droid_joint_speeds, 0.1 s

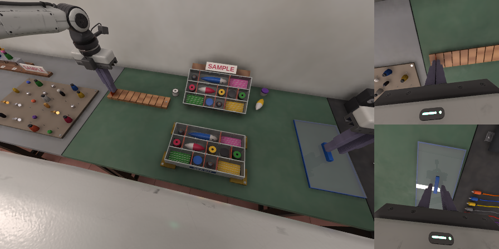R joints 102 71 -113 101 -88 78 -152, 432 -399 50, -1 0 -100, 3 -100 0, 28. L joints 102 53 -121 71 105 -73 14, 531 428 41, 0 0 -100, 0 -100 0, 1. Torso joints 328. Base. Camera 139 15 484, 54 12 -84, 22 -98 0

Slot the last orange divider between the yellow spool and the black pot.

[0.00, 0.00, 0.00, 0.00, 0.00, 0.00, 0.00, 0.78, 0.00, 0.00, 0.00, 0.00, 0.00, 0.00, 0.00, 1.00, 0.000, 0.000, 0.000, 0.00]
